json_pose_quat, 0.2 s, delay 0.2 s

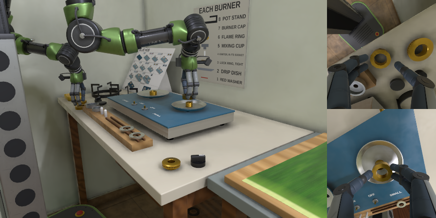R 415 -398 937, 0 0 -100, -51 -86 1, 38, tips 0 -28 145, 12 27 146, -12 28 147. L 231 136 860, 0 0 -100, 71 70 0, 58, tips 0 38 145, 12 -37 146, -12 -37 146. Base. Camera -264 -991 1131, 65 71 -27, 73 -69 -3
{"right": {"position": [0.415, -0.398, 0.937], "rotation": [0.002, 0.964, -0.264, -0.002], "gripper": 0.038, "thumb": [0.000, -0.028, 0.145], "index": [0.012, 0.027, 0.146], "middle": [-0.012, 0.028, 0.147]}, "left": {"position": [0.231, 0.136, 0.860], "rotation": [0.000, -0.386, -0.922, 0.000], "gripper": 0.058, "thumb": [0.000, 0.038, 0.145], "index": [0.012, -0.037, 0.146], "middle": [-0.012, -0.037, 0.146]}, "base": [0.000, 0.000, 0.000]}

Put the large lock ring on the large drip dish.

{"right": {"position": [0.421, -0.393, 0.928], "rotation": [0.000, 0.965, -0.262, 0.001], "gripper": 0.023, "thumb": [0.000, -0.015, 0.141], "index": [0.012, 0.018, 0.144], "middle": [-0.012, 0.016, 0.144]}, "left": {"position": [0.230, 0.136, 0.860], "thumb": [0.000, 0.039, 0.145]}}
